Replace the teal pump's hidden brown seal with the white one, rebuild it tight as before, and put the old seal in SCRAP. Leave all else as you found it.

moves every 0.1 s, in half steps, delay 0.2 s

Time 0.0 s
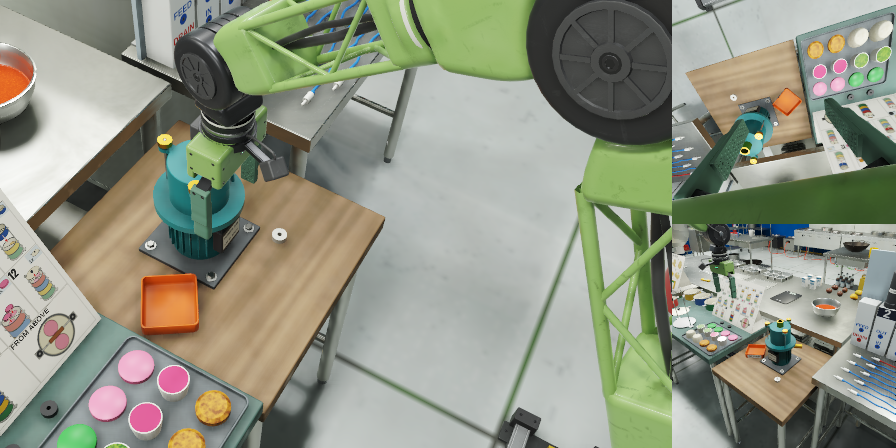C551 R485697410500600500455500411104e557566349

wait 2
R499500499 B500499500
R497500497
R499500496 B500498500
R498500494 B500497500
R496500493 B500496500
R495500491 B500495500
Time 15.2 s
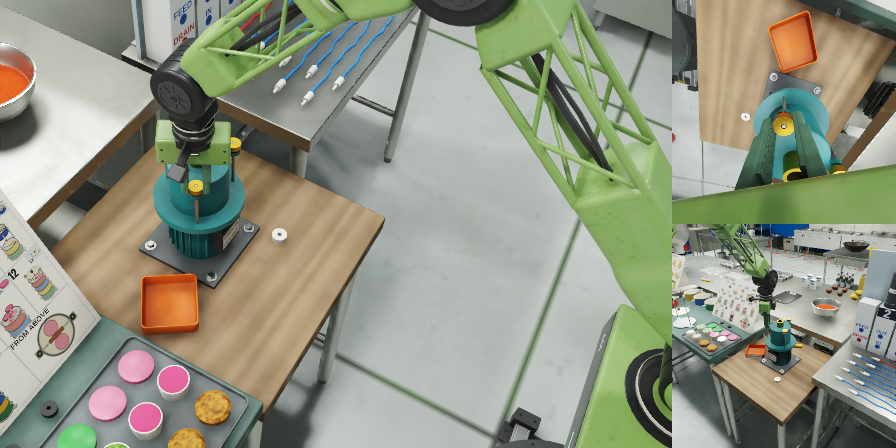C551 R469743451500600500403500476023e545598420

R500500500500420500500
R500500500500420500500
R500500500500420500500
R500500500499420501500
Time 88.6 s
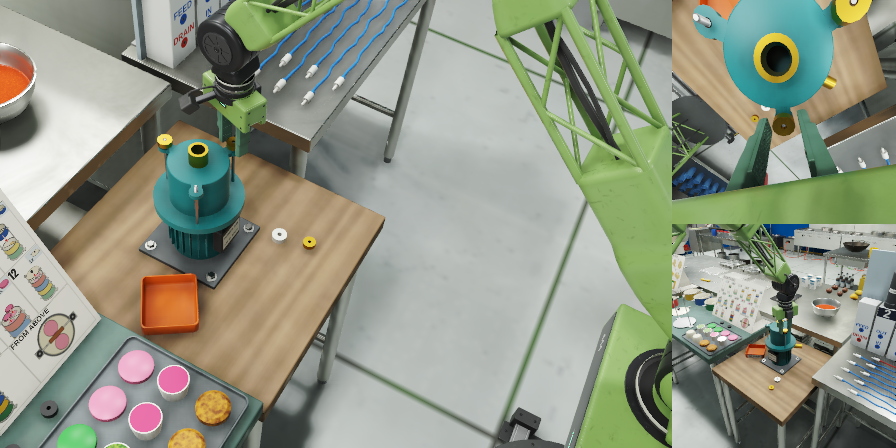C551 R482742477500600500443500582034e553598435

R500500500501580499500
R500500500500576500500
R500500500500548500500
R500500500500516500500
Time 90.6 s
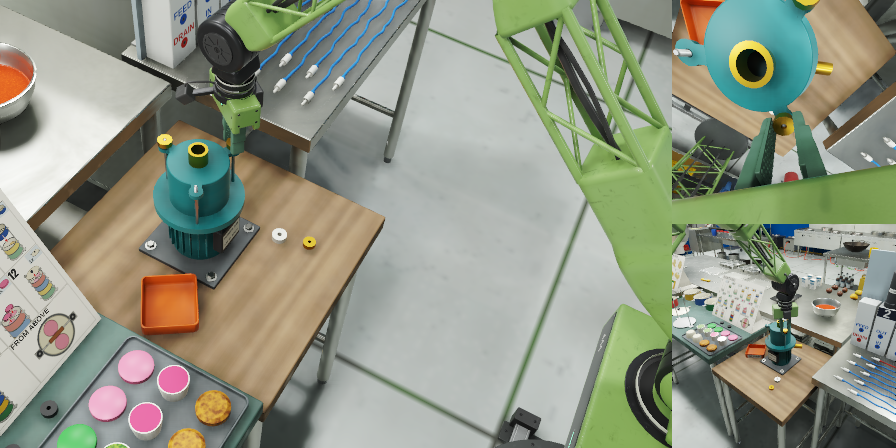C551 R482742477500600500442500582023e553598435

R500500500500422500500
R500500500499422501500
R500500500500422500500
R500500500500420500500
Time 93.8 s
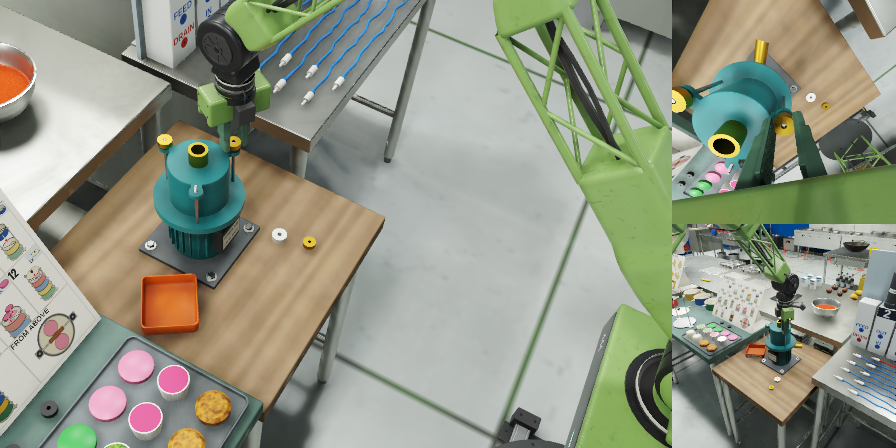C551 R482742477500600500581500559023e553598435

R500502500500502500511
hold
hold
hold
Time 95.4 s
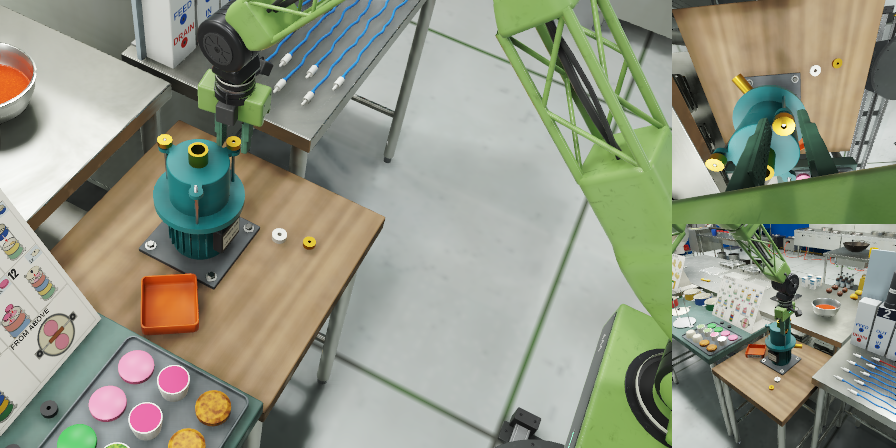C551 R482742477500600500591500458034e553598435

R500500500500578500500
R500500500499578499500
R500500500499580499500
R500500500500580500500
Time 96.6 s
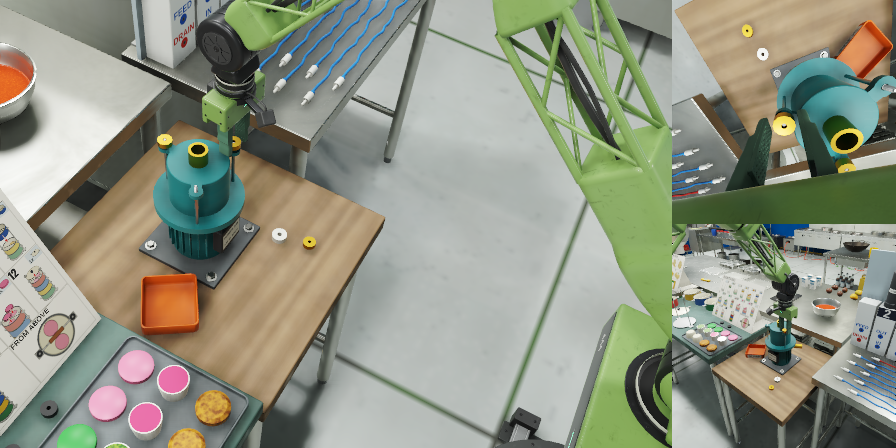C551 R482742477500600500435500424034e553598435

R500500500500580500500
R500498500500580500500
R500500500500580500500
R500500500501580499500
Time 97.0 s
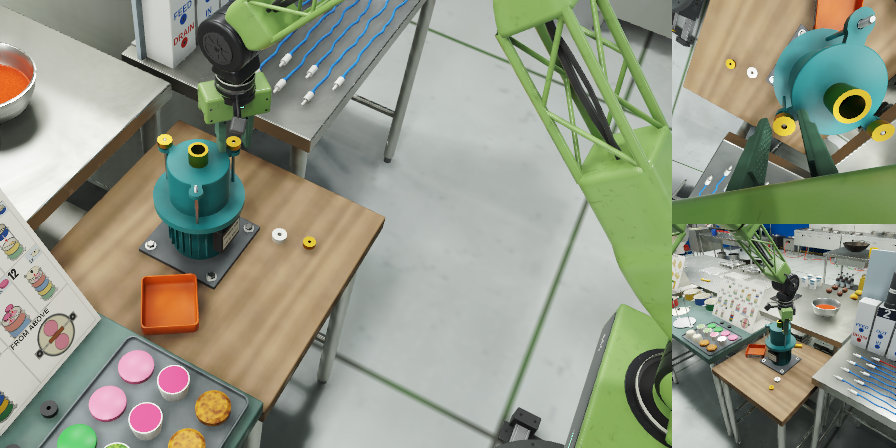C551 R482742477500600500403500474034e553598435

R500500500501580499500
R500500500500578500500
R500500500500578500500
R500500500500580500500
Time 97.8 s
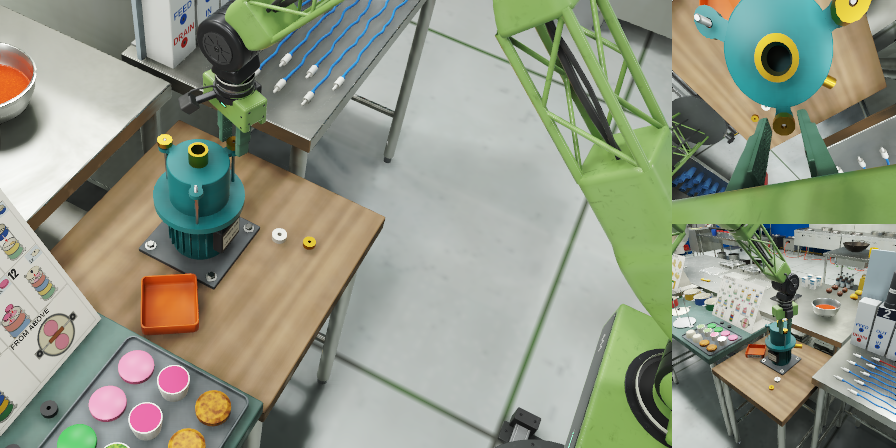C551 R482742478500600500443500582034e553598435

R500500500500580500500
R500500500501576499500
R500500500501548499500
R500500500500516500500
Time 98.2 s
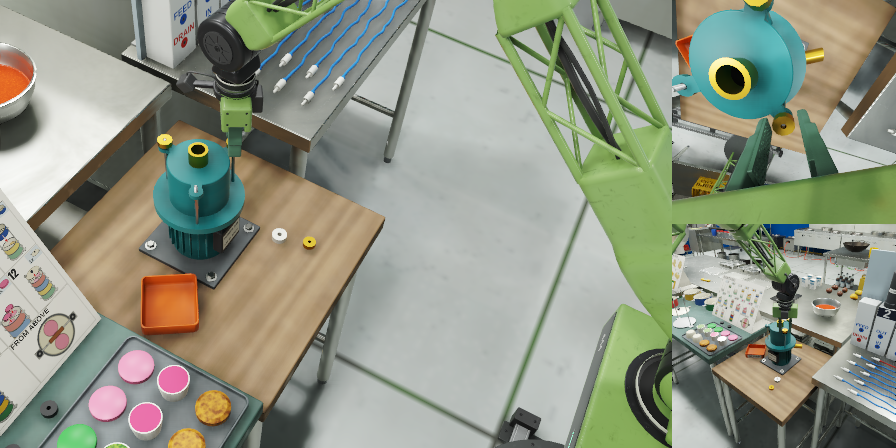C551 R482742477500600500500500600034e553598435

R500500500
R500500500500500500466
hold
hold
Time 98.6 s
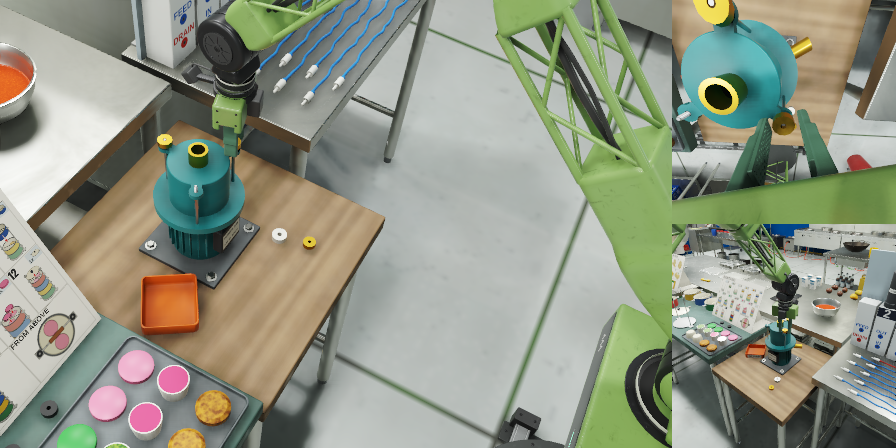C551 R482742478500600500514500599034e553598435

hold
hold
hold
R500500500500496500500
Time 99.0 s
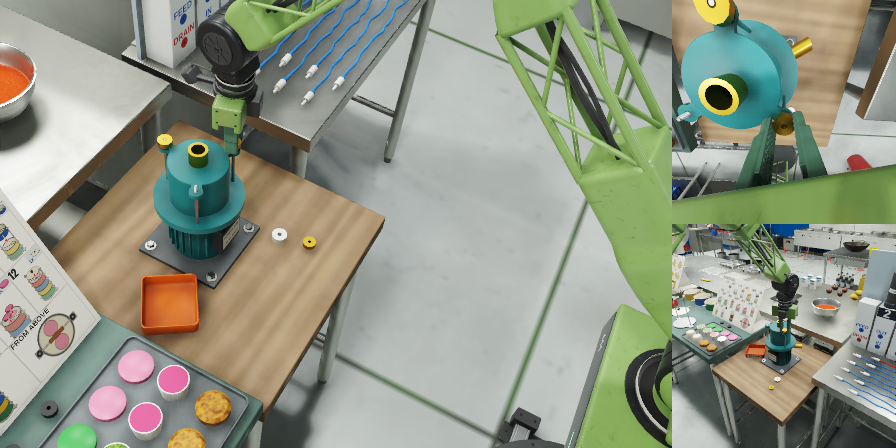C551 R482742477500600500514500599023e553598435

R500500500500470500500
R500500500500438500500
R500500500499424501500
R500500500499420501500
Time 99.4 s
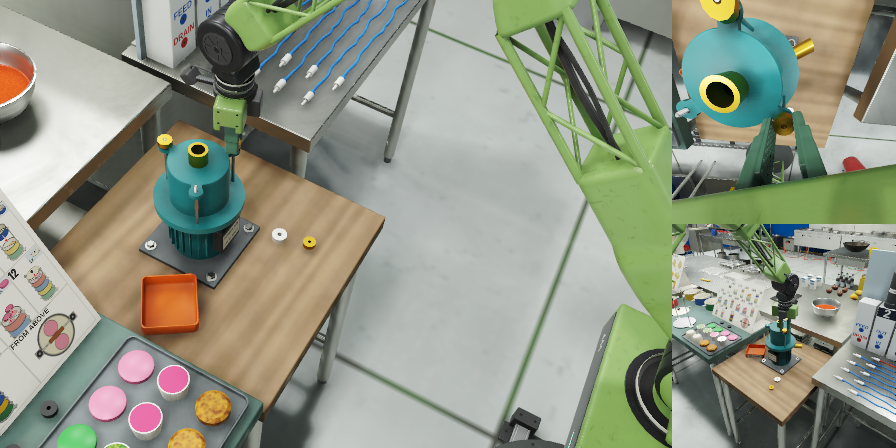C551 R482742477500600500498500600023e553598435

R500500500500420500500
R500500500500420500500
R500500500500420500500
R500500500500422500500
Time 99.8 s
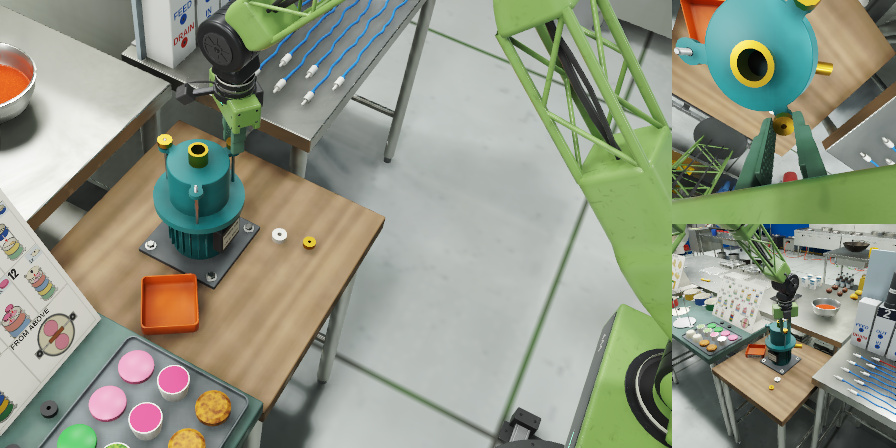C551 R482742477500600500441500581023e553598435

R500500500499422501500
R500500500500420500500
R500500500500420500500
R500500500499420499500
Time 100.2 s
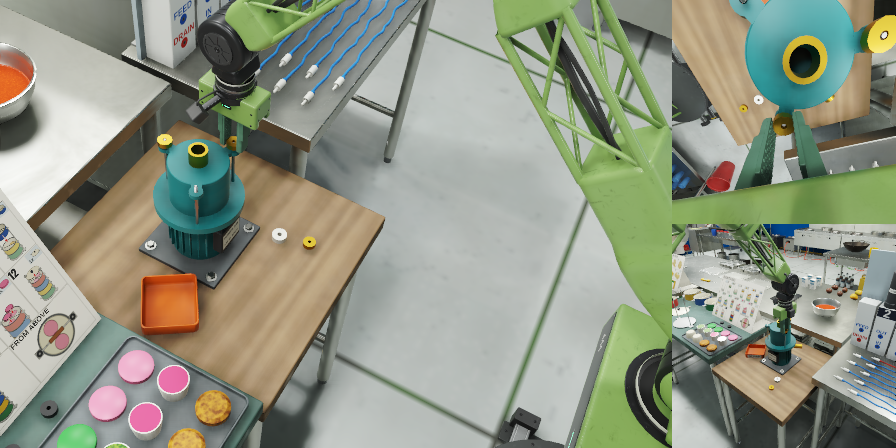C551 R482742477500600500406500533023e553598435

R500500500500420500500
R500500500500420500500
R500500500499420499500
R500500500499422501500
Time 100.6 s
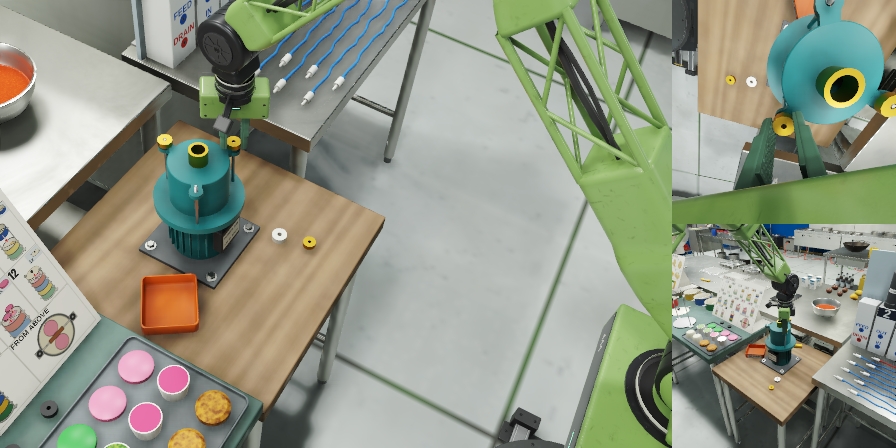C551 R482742477500600500404500473023e553598435

R500500500500422500500
R500500500500420500500
R500500500500420500500
R500500500500420500500
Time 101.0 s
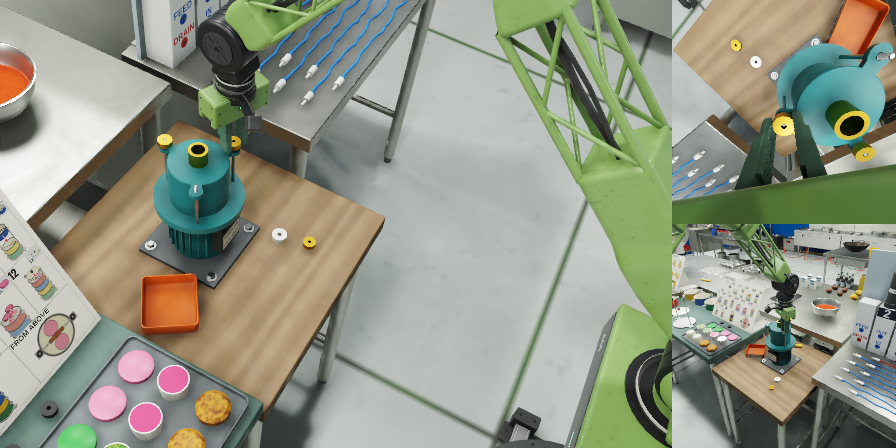C551 R482742477500600500436500423023e553598435

R500500500500420500500
R500500500500420500500
R500500500500420500500
R500500500500422500500
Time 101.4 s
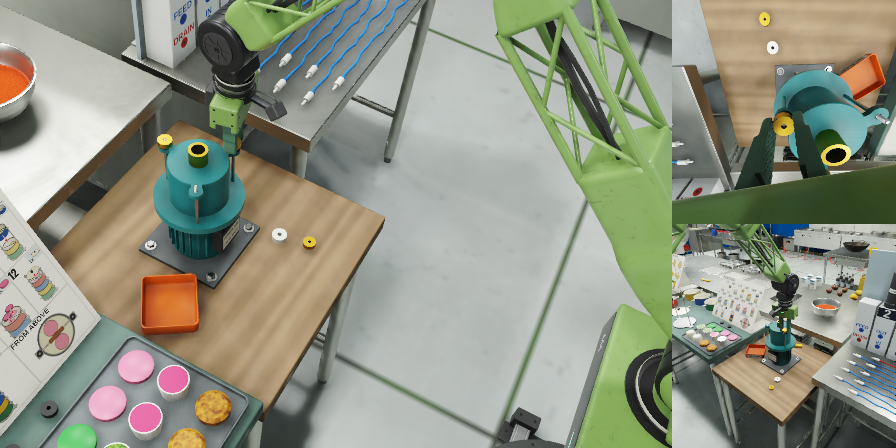C551 R482742477500600500492500400023e553598435

R500500500499422499500
R500500500500420500500
R500500500499420501500
R500500500497420500500
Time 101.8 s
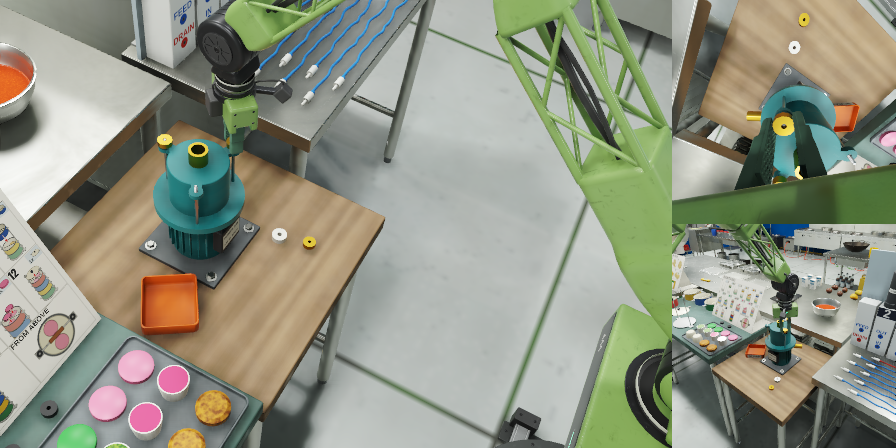C551 R482742477500600500550500414023e553598435

R500500500500420500500
R501498501500430500500
R500492500500462500500
R500490500500488500500
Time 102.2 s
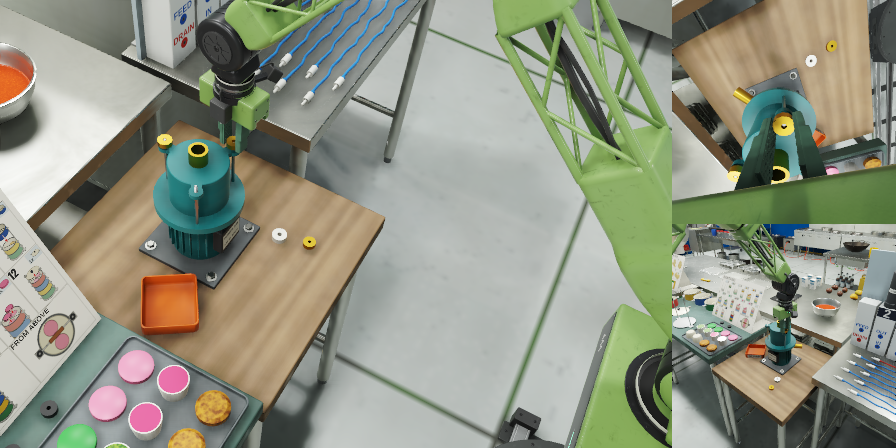C551 R482742477500600500591500458023e553598435

R500492500
hold
hold
R500488500500514500500
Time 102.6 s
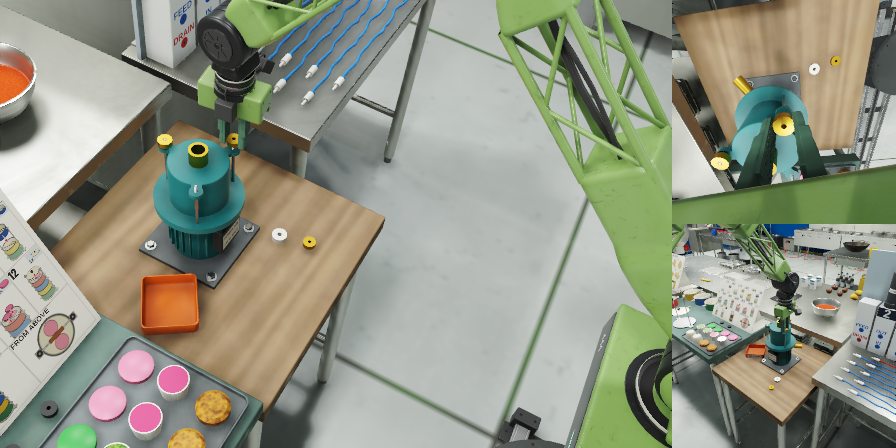C551 R482740478500600500595500468023e554597435

R503478500500526500500
R507480505500532500500
R512488511500534500500
R523500520500536500500
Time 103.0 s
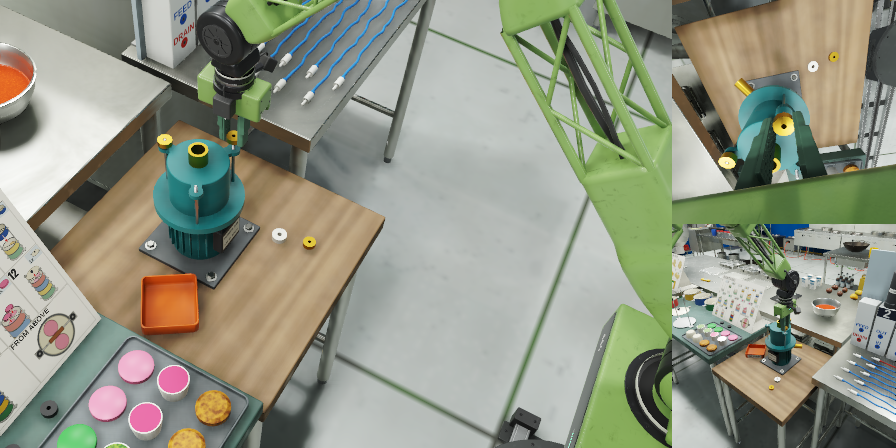C551 R483737478500600500590500456023e555595434

R534508529500536500500
R538522533500536500500
R538534533500534500500
R535544530500534500500
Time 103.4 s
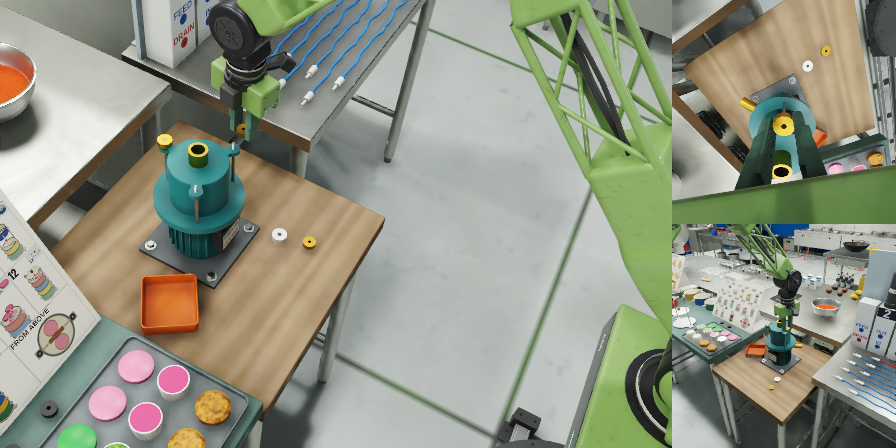C551 R488738483500600500574500433023e558595438

R531550526500536500500
R524556521501536499500
R523560520501536499500
R519560515500536500500
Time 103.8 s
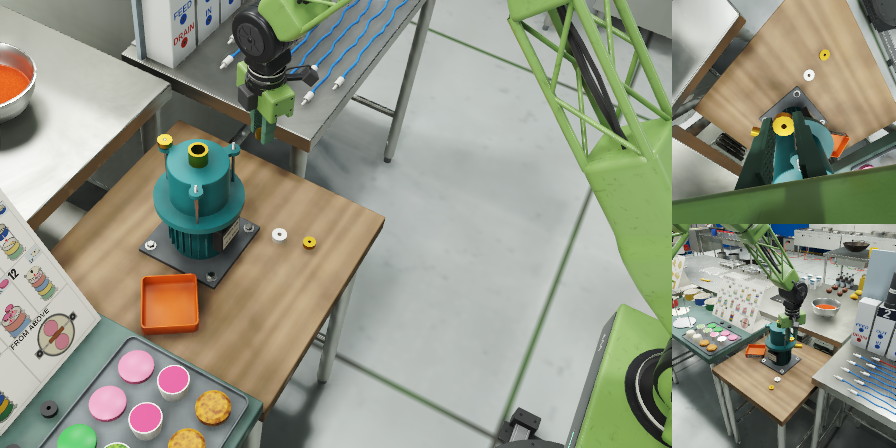C551 R495748489500600500554500416023e558599445

R516560512500536500500
R513562512500534500500
R512564511500534500500
R509562508500536500500
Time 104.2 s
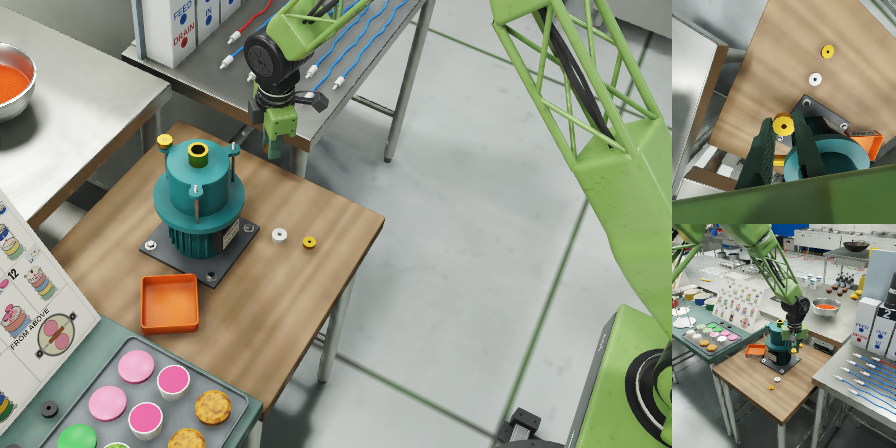C551 R499762492500600500528500404023e554607452

R507564507500536500500
R507564505500536500500
R505564503500536500500
R503562503501534499500
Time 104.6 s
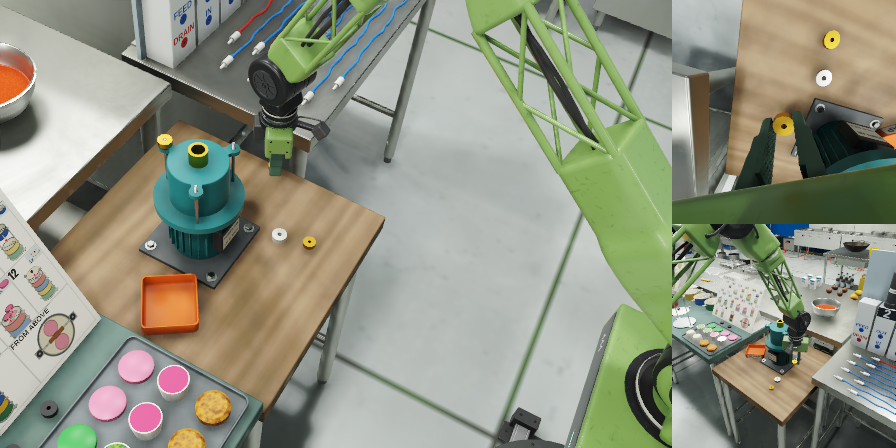C551 R501776494500600500501500400023e550616457

R503562503501534499500
R501554501501536501500
R501546501501536501500
R500536500500536500500
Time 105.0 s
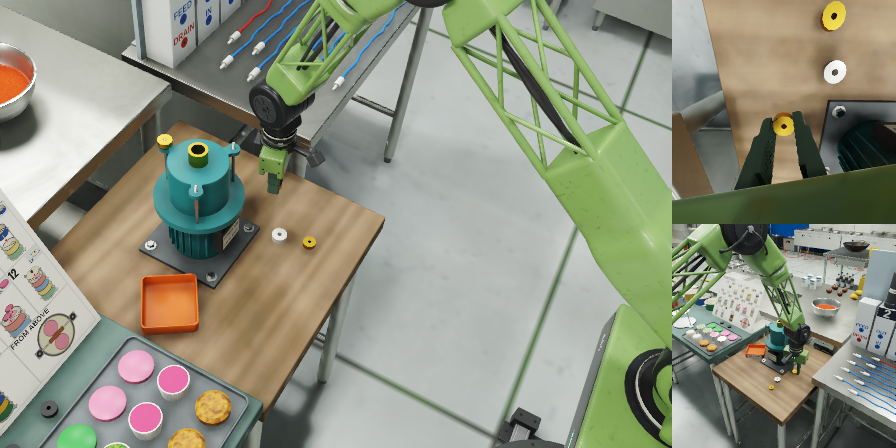C551 R502790495501600500474500403023e545626462

R500530500500536500500
R500522500500534500500
R500516500500532500500
R500514500500520500500
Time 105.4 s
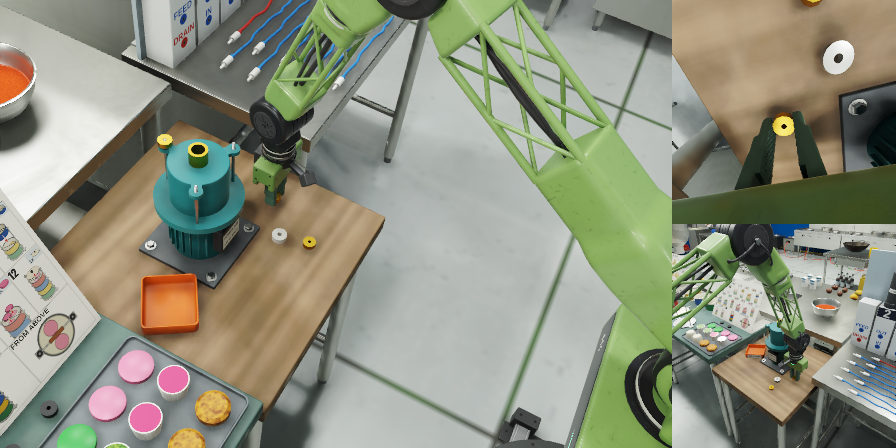C551 R502798495500600500449500414023e542631464

R500510500
R500506500
R500502500500500500500
hold
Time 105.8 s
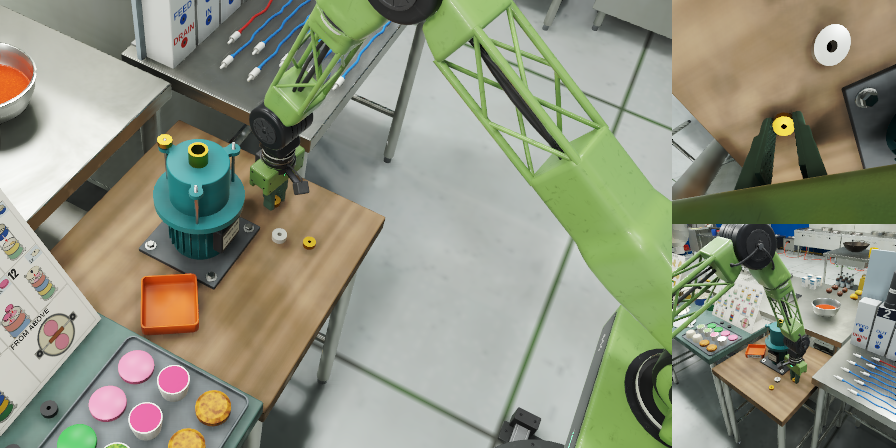C551 R502800495500600500439500421023e542633464

hold
R500502500500500500510
hold
hold
hold
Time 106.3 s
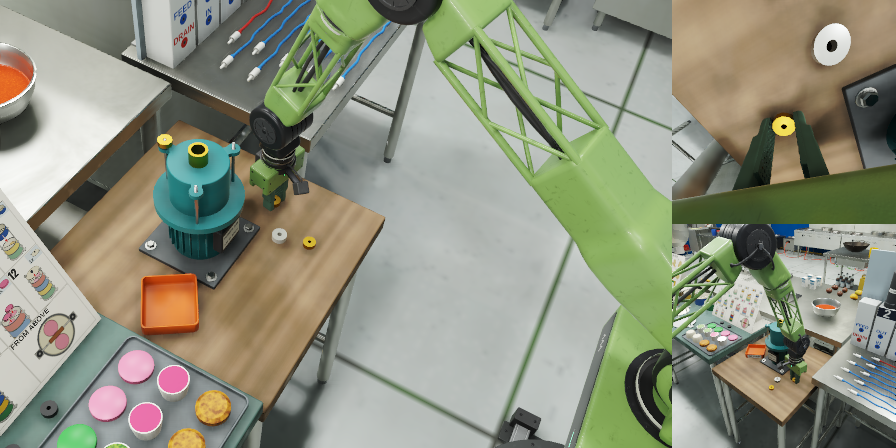C551 R502801495500600500438500421033e541633464

R500490500500506500500
R500470500500518500500
R500446500500528500503
R500426500500532500500
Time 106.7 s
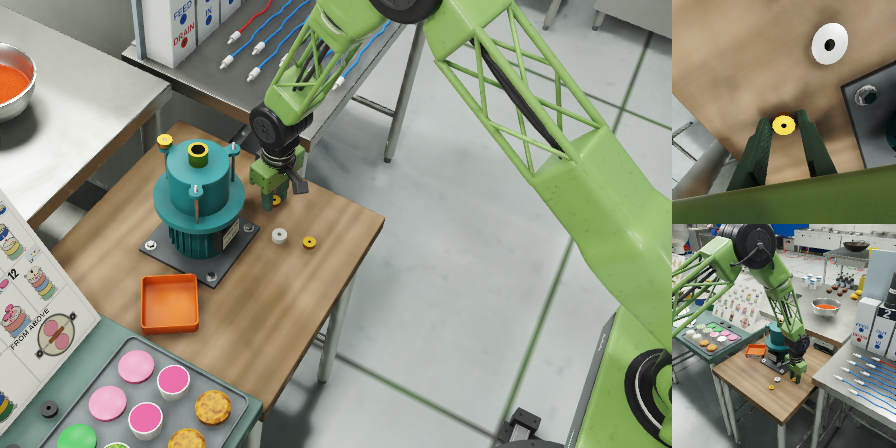C551 R502798495500600500434500425033e543631463

R499414499500534500500
R496410498500534500500
R495410497500534500500
R492410497500534500500
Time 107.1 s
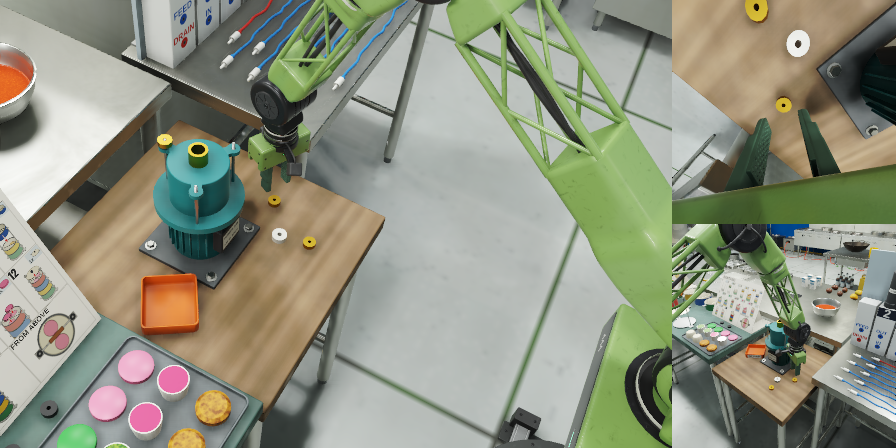C551 R502780495500600500417500444036e549617458

R489410497500536500500
R486410496499536499500
R483412493499534499500
R481412490500534500500
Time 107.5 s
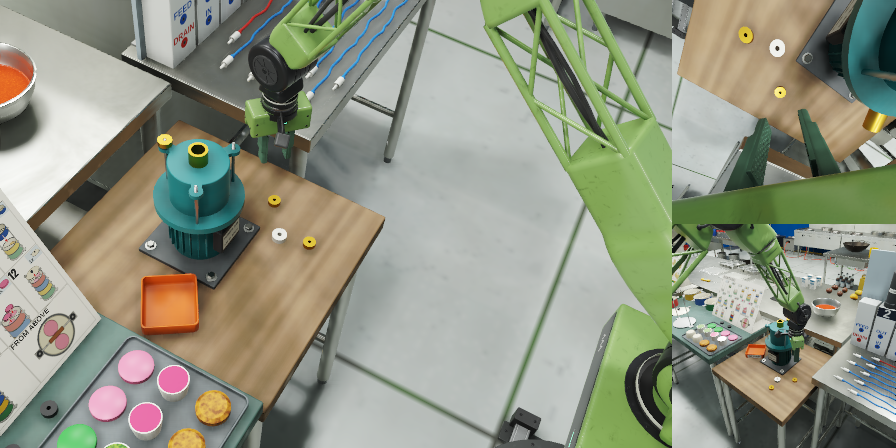C551 R500760494500600500405500469036e556605451

R474414491500534500500
R468416488500534500500
R460422485500534500500
R450428480500534500500
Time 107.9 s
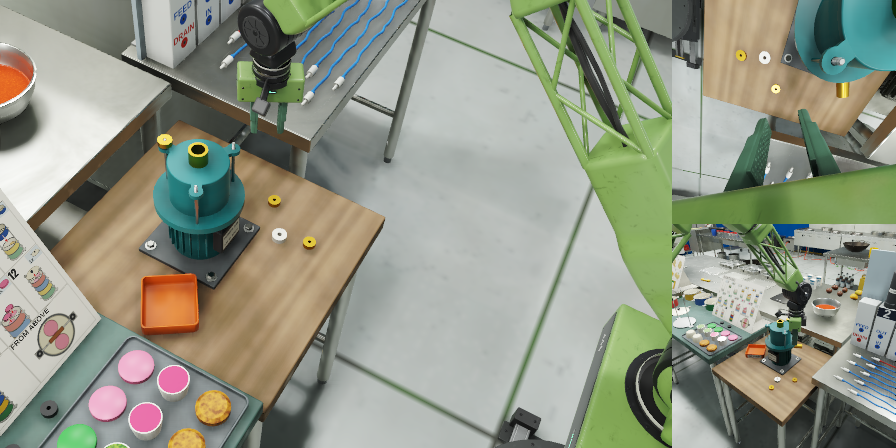C551 R494740492500600500400500495036e561596443

R440440478500534500500
R431454473499534499500
R422472470500534500500
R417494470500534500500
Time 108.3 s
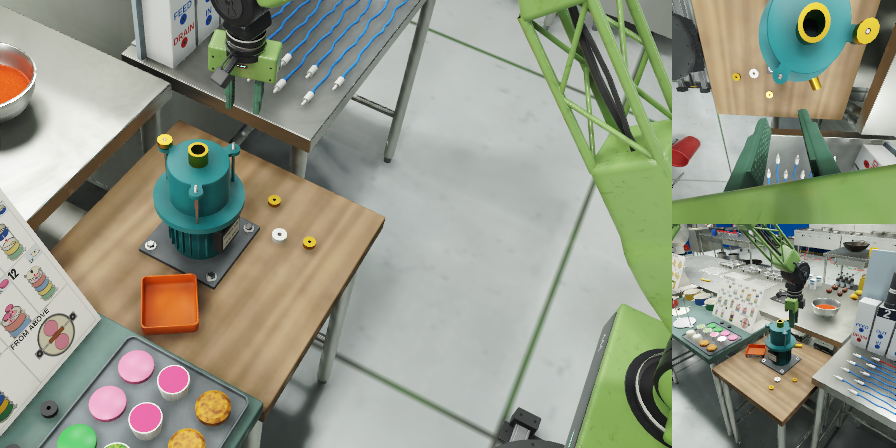C551 R481727486500600500402500521036e559594437

R417512470500536500500
R420526470500536500500
R429534472500534500500
R442536477501534501500
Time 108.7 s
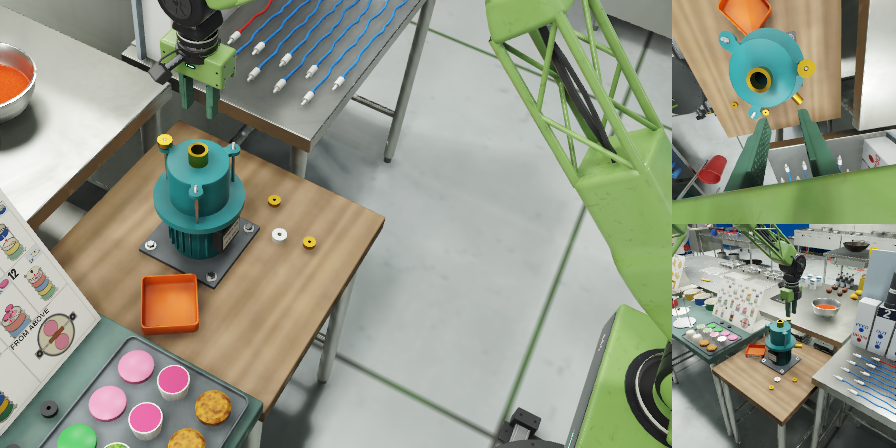C551 R463728480501600500412501547036e548602433

R460530485501534501500
R475524490500534500500
R485518495499530501500
R495512497500520503500
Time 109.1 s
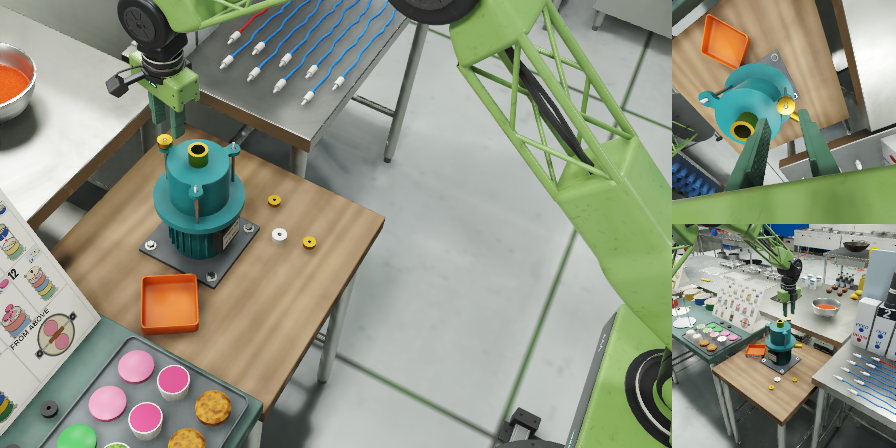C551 R453735476501600500427501568036e540609432

R500506500500510500500
R500504500500504500500
hold
hold
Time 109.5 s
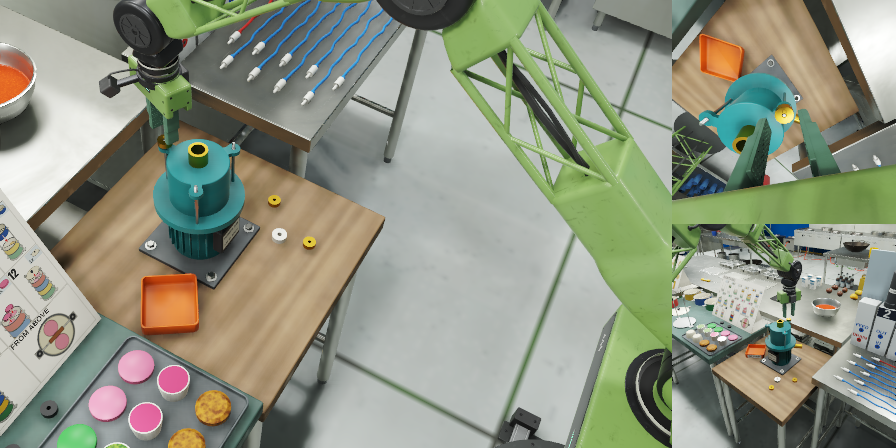C551 R453737476500600500435500576036e539610432

hold
R501518501
R501532501
R499532501
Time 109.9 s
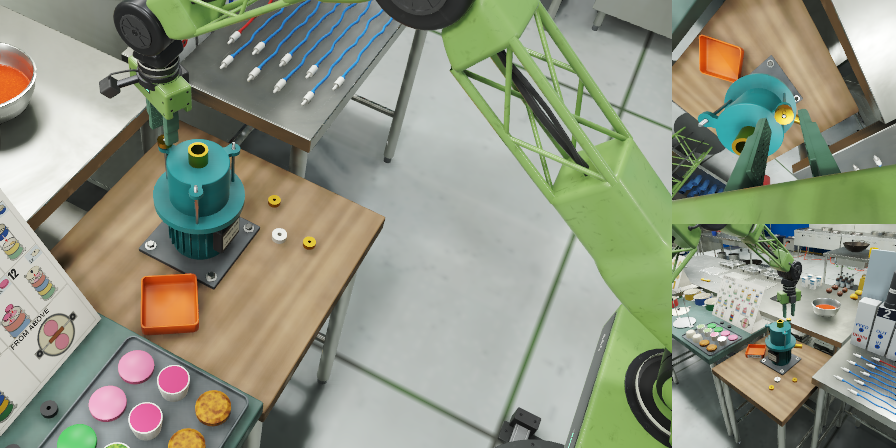C551 R453738476500600500434500576036e539611433

R500520500
hold
hold
R500500500500500500464
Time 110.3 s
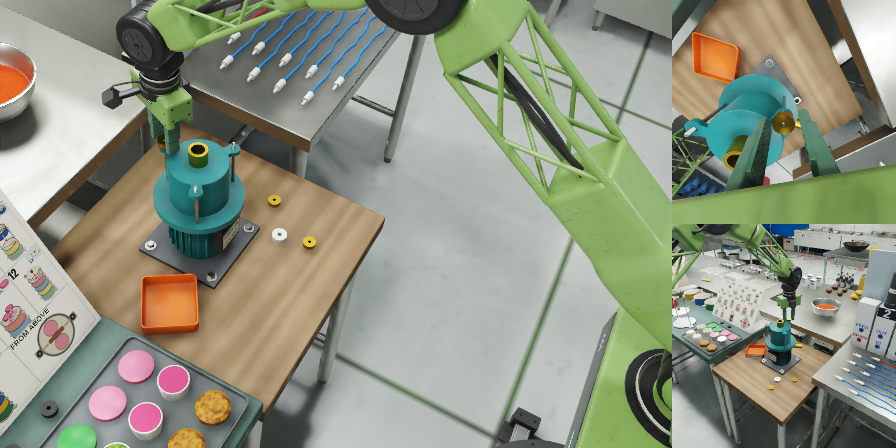C551 R453743476500600500434500576036e537613433

hold
hold
hold
hold
